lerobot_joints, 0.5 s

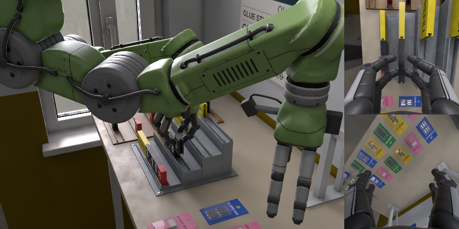R joints 49 -22 84 56 107 162 24, 337 -491 1051, 0 0 -100, 83 56 0, 126, tips 18 -74 147, 18 74 147, -18 74 147, -18 -74 147. L joints -55 2 46 57 101 154 -28, 361 -114 949, 8 27 -96, 97 -23 1, 23, tips 19 20 147, 18 -20 147, -18 -12 145, -18 13 146. Torso joints 811. Base. Camera -81 -791 1429, 48 75 -46, 84 -55 -2
{"right_j1.pos": 48.8, "right_j2.pos": -22.5, "right_j3.pos": 84.1, "right_j4.pos": 56.1, "right_j5.pos": 107.1, "right_j6.pos": 162.4, "right_j7.pos": 24.4, "right_grip.pos": 100, "right_thumb_x.pos": 18.4, "right_thumb_y.pos": -73.8, "right_thumb_z.pos": 146.7, "right_index_x.pos": 18.4, "right_index_y.pos": 73.7, "right_index_z.pos": 146.7, "right_middle_x.pos": -18.4, "right_middle_y.pos": 73.7, "right_middle_z.pos": 146.7, "right_ring_x.pos": -18.4, "right_ring_y.pos": -73.7, "right_ring_z.pos": 146.7, "left_j1.pos": -55.4, "left_j2.pos": 1.7, "left_j3.pos": 46.5, "left_j4.pos": 57.3, "left_j5.pos": 100.7, "left_j6.pos": 154.4, "left_j7.pos": -28.2, "left_grip.pos": 18, "left_thumb_x.pos": 18.6, "left_thumb_y.pos": 19.8, "left_thumb_z.pos": 146.7, "left_index_x.pos": 18.4, "left_index_y.pos": -19.5, "left_index_z.pos": 146.8, "left_middle_x.pos": -18.4, "left_middle_y.pos": -12.1, "left_middle_z.pos": 145.1, "left_ring_x.pos": -18.4, "left_ring_y.pos": 12.7, "left_ring_z.pos": 145.5, "t1.pos": 811.2, "forward.pos": 0.0, "left.pos": 0.0, "turn_left.pos": 0.0}

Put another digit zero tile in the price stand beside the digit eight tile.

{"right_j1.pos": 48.8, "right_j2.pos": -22.5, "right_j3.pos": 84.1, "right_j4.pos": 56.1, "right_j5.pos": 107.1, "right_j6.pos": 162.4, "right_j7.pos": 24.4, "right_grip.pos": 100, "right_thumb_x.pos": 18.4, "right_thumb_y.pos": -73.8, "right_thumb_z.pos": 146.7, "right_index_x.pos": 18.4, "right_index_y.pos": 73.6, "right_index_z.pos": 146.7, "right_middle_x.pos": -18.4, "right_middle_y.pos": 73.6, "right_middle_z.pos": 146.7, "right_ring_x.pos": -18.4, "right_ring_y.pos": -73.6, "right_ring_z.pos": 146.7, "left_j1.pos": -55.3, "left_j2.pos": 2.7, "left_j3.pos": 42.5, "left_j4.pos": 59.2, "left_j5.pos": 103.3, "left_j6.pos": 151.5, "left_j7.pos": -25.5, "left_grip.pos": 18, "left_thumb_x.pos": 18.6, "left_thumb_y.pos": 19.7, "left_thumb_z.pos": 147.4, "left_index_x.pos": 18.4, "left_index_y.pos": -19.5, "left_index_z.pos": 147.0, "left_middle_x.pos": -18.4, "left_middle_y.pos": 3.6, "left_middle_z.pos": 138.2, "left_ring_x.pos": -18.4, "left_ring_y.pos": -3.1, "left_ring_z.pos": 138.6, "t1.pos": 811.2, "forward.pos": 0.2, "left.pos": 0.0, "turn_left.pos": 0.0}
